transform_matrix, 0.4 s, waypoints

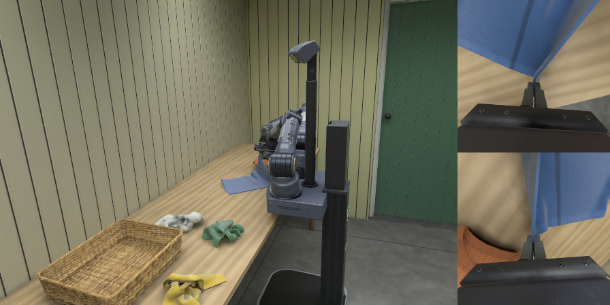R 400 -463 905, 17 15 -97, 71 66 23, 3. L 274 -300 909, 5 8 -100, -45 -89 -9, 3. Base. Camera -322 1624 1612, 40 -87 -28, -91 -40 -5
right matrix: -0.681 0.713 0.169 0.400 0.732 0.664 0.151 -0.463 -0.004 0.226 -0.974 0.905; gripper: 0.003
left matrix: 0.891 -0.451 0.045 0.274 -0.454 -0.888 0.080 -0.300 0.004 -0.092 -0.996 0.909; gripper: 0.003
base: 0.000 0.000 0.000

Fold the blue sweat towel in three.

right matrix: -0.657 0.715 0.239 0.380 0.754 0.626 0.201 -0.481 -0.006 0.312 -0.950 0.902; gripper: 0.001
left matrix: 0.886 -0.458 0.069 0.258 -0.464 -0.877 0.126 -0.316 0.003 -0.143 -0.990 0.909; gripper: 0.000
